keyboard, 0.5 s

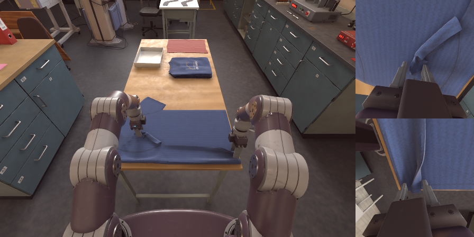R 292 740 432, -1 96 -26, 0 26 96, 40. L -213 735 561, 0 100 1, -1 1 -100, 40. Base. Head 0 48. Camera 1571, 0 75 67, 100 0 0

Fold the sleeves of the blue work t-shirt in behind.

R> r17 w24 i5 L> r21 w9
